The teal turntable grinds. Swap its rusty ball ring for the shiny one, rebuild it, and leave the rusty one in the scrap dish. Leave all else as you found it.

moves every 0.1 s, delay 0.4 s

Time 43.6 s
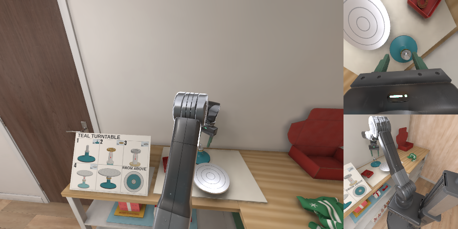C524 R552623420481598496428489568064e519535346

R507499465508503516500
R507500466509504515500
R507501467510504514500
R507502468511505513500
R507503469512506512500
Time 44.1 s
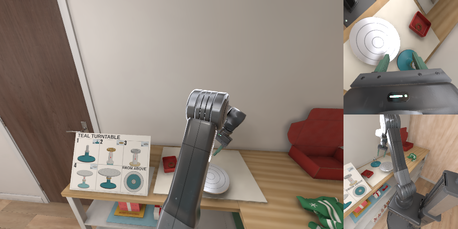C524 R556620400450586502438462568064e528531335

R508504470512506510500
R508505471513507509500
R508507473514508508500
R508509474514509507500
R508510475514509506500
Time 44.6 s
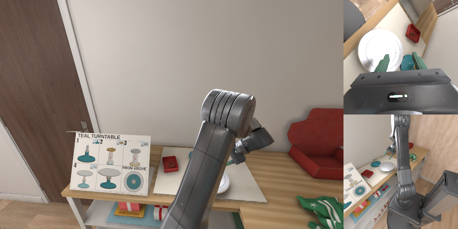C524 R561622381429566526459432561064e539529322

R508512477514510504500
R508514479514510503500
R507516481513511503500
R506519484513511502500
R505522488513512500500
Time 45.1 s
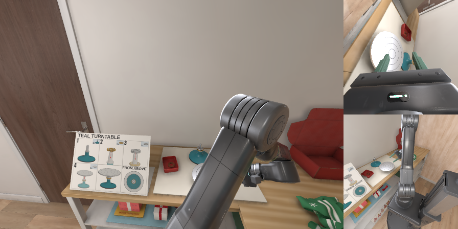C524 R566627367428545553479413545064e549531312

R504522492512512499500
R503520497510511499500
R501515500507508499500
R499507500
R499501500
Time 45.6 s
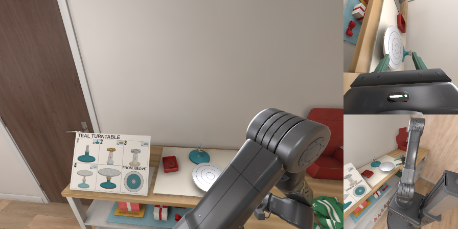C524 R569636359440527575489404526064e560537307

hold
hold
hold
hold
R498500501
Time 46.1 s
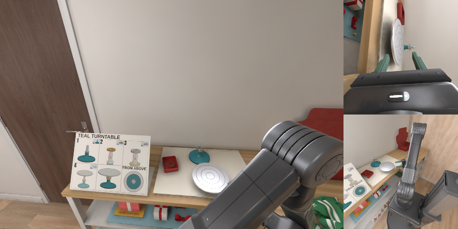C524 R570642358449520584490402517064e568542305

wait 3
R493502510
R487504520
R482506527
R481506529
R483505526
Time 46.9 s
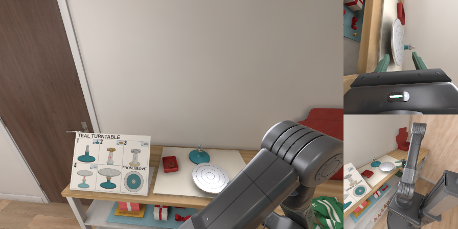C524 R570642358449520584490402517064e567542305

R487504519
R493502510
hold
hold
hold
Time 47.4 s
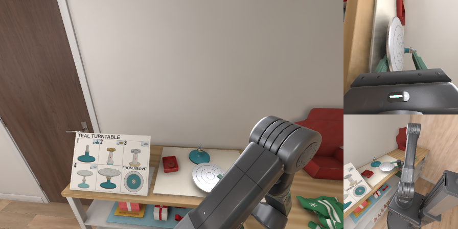C524 R562646372449520584490402517064e565543315

hold
R499500500501500500460
R499500500501500500460
R499499499500500500460
R499499499
R499500500500500500460
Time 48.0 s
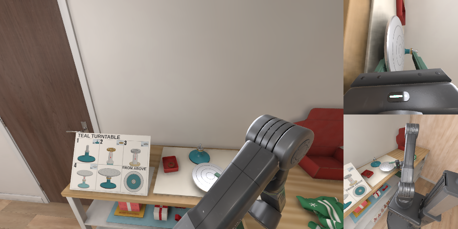C524 R560646374449520584490402517064e565544317

R499500500500500500460
hold
hold
hold
hold
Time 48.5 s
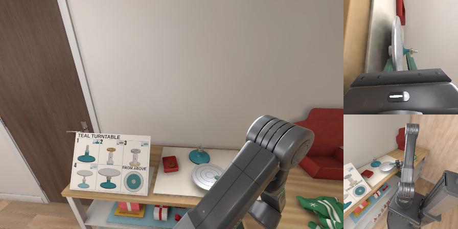C524 R560646374449519584490402516024e565544317

R499498500
R499492500
R499484500
R499473501503500501500
R499464504504500502500
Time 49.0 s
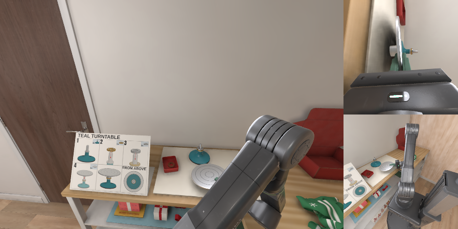C524 R560646374449519584490402517008e565544317

R498460511505500503500
R497461519505500503500
R497466526505500503500
R496471532505500502500
R495477536505500502500
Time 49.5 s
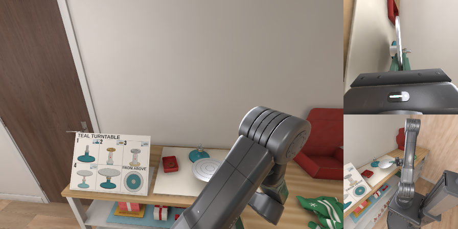C524 R560634376449518584491402515008e558537314

R495483539505500503500
R495489540504500503500
R495493541504500502500
R495496541505500502500
R496500540505500503500
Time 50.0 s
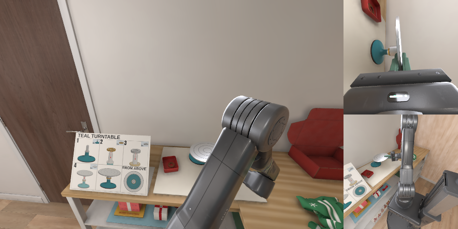C524 R558619393448510585495400508008e548531316

R496505534504500503500
R497508525503500502500
R498505513
hold
hold
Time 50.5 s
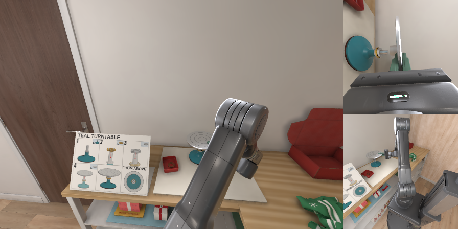C524 R556617415448503585499400502008e547536328

R499498498502500501500
R499498499
R500500499
R500502497
R500505496
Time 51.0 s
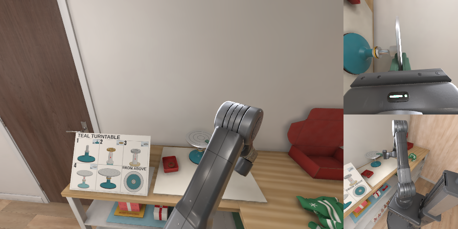C524 R555619421448501585500400501008e549540333

R500508497
R499511499502501501500
R499513499
R499512499
R499509499
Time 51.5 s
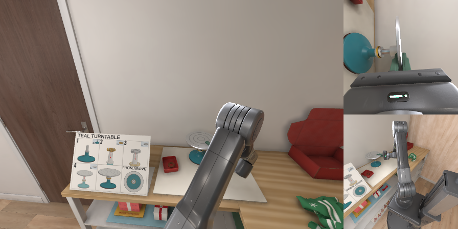C524 R556623420448501585500400501008e551542334

R499504499
hold
hold
R499499499500500499540
R499499499500500499540
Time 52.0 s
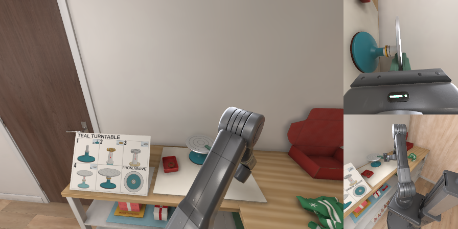C524 R556629420448500586500400500008e554546337

R500500499500500500540
R500500499500500501540
R499499499500500500540
R499499499500500500540
R499499499500500500540
R499499499500500500540
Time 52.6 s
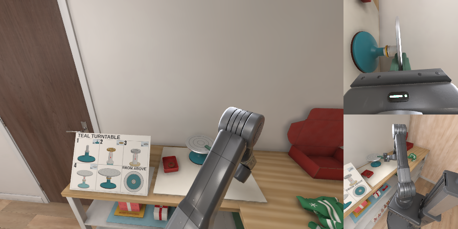C524 R556629420448500586500400500008e554546337

R499499499500500500540
R499499499500500500540
R499499499500500500539
hold
hold
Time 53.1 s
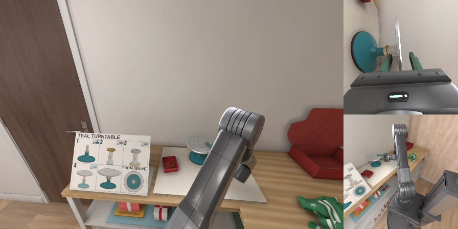C524 R556629420448500586500400500060e554546337

hold
R503499492
R510499480
R518499468
R523498460
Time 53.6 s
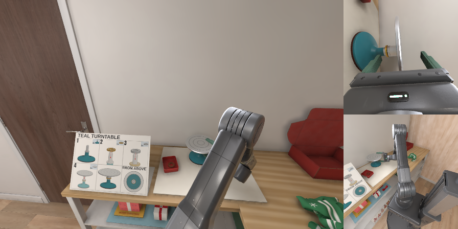C524 R556629420448500586500400501110e554546337

R525494457
R524489458
R519488465
R514489474
R508492485
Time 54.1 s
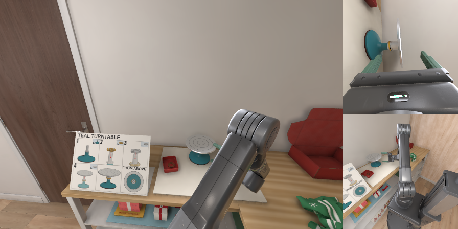C524 R565629405448500586500400501110e558545330

R502496494
hold
R499499500
hold
hold
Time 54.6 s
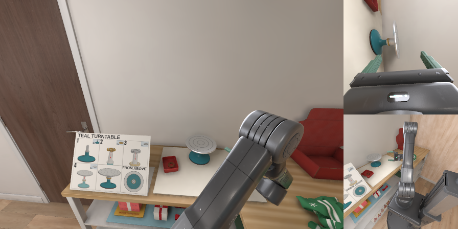C524 R573624391448500586500400501110e561542319

hold
hold
hold
hold
hold
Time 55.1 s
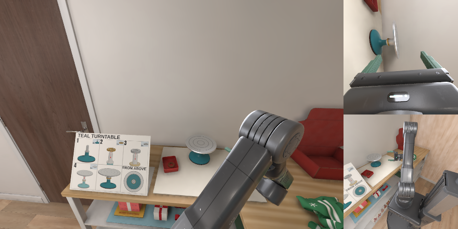C524 R573623391448500586500400501110e561541319

hold
hold
hold
hold
hold
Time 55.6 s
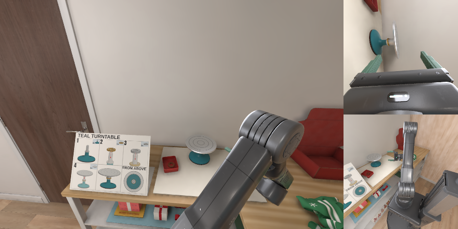C524 R573623391448500586500400501110e561541319

done
